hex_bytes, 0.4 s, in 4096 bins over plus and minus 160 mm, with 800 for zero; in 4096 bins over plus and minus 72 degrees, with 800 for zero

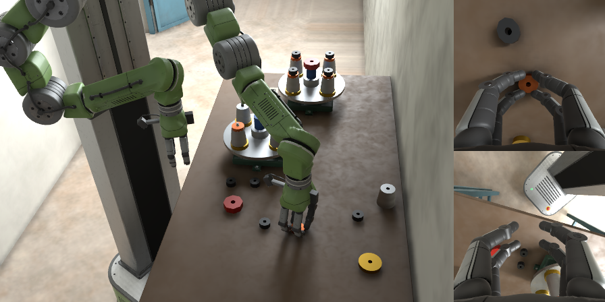R -200 850 1051, 0 100 0, -12 0 99, 33, tips 19 -25 147, 18 24 146, -18 25 147, -18 -24 146. L 98 946 860, 0 100 0, 55 0 83, 9, tips 19 11 146, 18 -14 146, -18 -15 146, -18 10 145. Base. Camera 960, -5 63 78, 100 8 0

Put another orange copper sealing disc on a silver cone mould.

800800800800800800BDD8008008008008008008008008008008008008C78A55BD800800800FFF8008008008008008008008008008007FE80D800800800
